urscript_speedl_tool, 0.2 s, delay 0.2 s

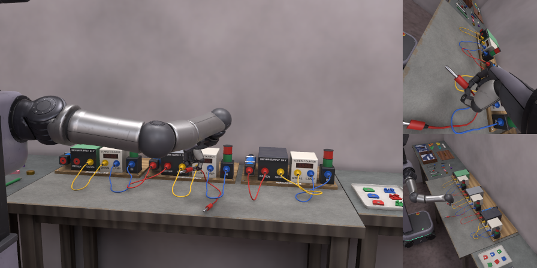R -23 367 1273, 0 100 0, -74 0 67, 0, tips 15 31 90, 16 44 91, 5 37 53, -9 36 47. Base. Camera 469, 0 19 98, 100 -1 0

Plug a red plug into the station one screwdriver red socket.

speedl(in_tool([0.000, 0.000, 0.000, 0.00, 0.00, 0.00]), a=5)
rq_move(255)
set_thumb([0.000, 0.000, 0.000])
set_index([0.000, 0.000, 0.000])
set_middle([0.000, 0.000, 0.000])
set_ring([0.000, 0.000, 0.000])
set_base([0.000, 0.000, 0.00])
